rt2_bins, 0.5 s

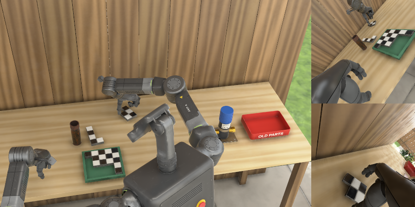R 626 -272 48, -1 0 -100, -2 -100 0, 82, tips 15 -2 125, 24 95 126, 7 95 125, -10 40 66, -22 39 59. L 479 261 113, 0 0 -100, -64 77 0, 37, tips 15 -20 125, 23 -73 125, 7 -72 125, -10 -40 66, -21 -39 59. Base. Camera -626 689 1420, 56 -51 -65, -66 -75 2

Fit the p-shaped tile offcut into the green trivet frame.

0 129 127 121 128 127 127 55 128 131 128 128 125 128 128 124 128 128 128 128 128 128 128 128 128 128 128 128 128 158 128 128 128 128 128 128 128 128 128 128 128 128 128 128 128 128 128 128
